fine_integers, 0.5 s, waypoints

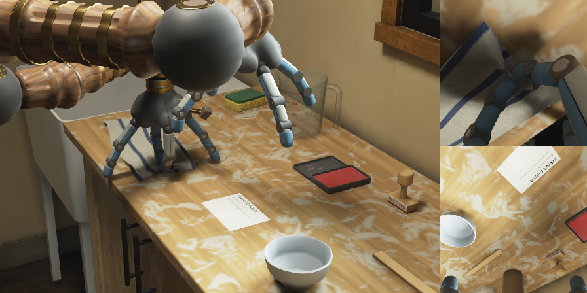R 587 -286 1117, 0 0 -100, 100 1 0, 195, tips 0 -136 159, 138 0 162, 0 138 162, -138 0 162. L 534 -4 916, 0 0 -100, -14 -99 0, 0, tips 0 12 174, 122 0 174, 0 -8 171, -124 0 172. Camera -23 -1371 1635, 41 81 -42, 89 -46 -1
58707,-28647,111723,-22134,-22283,16,19540,0,-13646,15885,13830,2,16189,16,13785,16170,-13845,2,16180,53450,-420,91599,-31341,2172,56,0,0,1161,17409,12221,-4,17448,-39,-773,17092,-12411,-4,17245

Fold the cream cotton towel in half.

58710,-28626,111719,-22131,-22284,18,19540,0,-13662,15870,13839,2,16178,19,13841,16123,-13854,2,16169,53944,2541,96555,-31341,2170,55,0,0,354,17085,11578,-4,17690,-39,27,16792,-11576,-4,17671
